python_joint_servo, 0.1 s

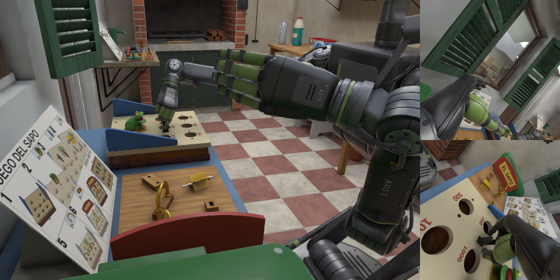R joints 64 42 -38 48 93 -86 -100, 605 -364 100, 33 2 -94, 0 100 2, 19, tips 15 23 124, 15 71 125, 7 43 72, -10 40 63, -22 40 57. L joints 43 21 28 108 80 -82 48, 492 266 430, 19 -98 -5, -94 -17 -29, 96, tips 15 12 123, 21 -106 124, 4 -106 125, -13 -107 122, -28 -104 102. Torso joints 306. Base. Camera 660 710 518, -19 -89 -41, -98 21 1
right.servo_j([1.112, 0.738, -0.659, 0.842, 1.622, -1.504, -1.751])
right.gripper.move(0.019)
right.move_thumb(0.015, 0.023, 0.124)
right.move_index(0.015, 0.071, 0.125)
right.move_middle(0.007, 0.043, 0.072)
right.move_ring(-0.010, 0.040, 0.063)
right.move_little(-0.022, 0.040, 0.057)
left.servo_j([0.755, 0.362, 0.491, 1.884, 1.393, -1.439, 0.843])
left.gripper.move(0.096)
left.move_thumb(0.015, 0.012, 0.123)
left.move_index(0.021, -0.106, 0.124)
left.move_middle(0.004, -0.106, 0.125)
left.move_ring(-0.013, -0.107, 0.122)
left.move_little(-0.028, -0.104, 0.102)
torso.move(0.306)
base.move(0.000, 0.000, 0.000)

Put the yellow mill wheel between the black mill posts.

right.servo_j([1.125, 0.741, -0.657, 0.848, 1.620, -1.516, -1.738])
right.move_middle(0.007, 0.044, 0.074)
right.move_ring(-0.010, 0.040, 0.065)
right.move_little(-0.021, 0.040, 0.058)
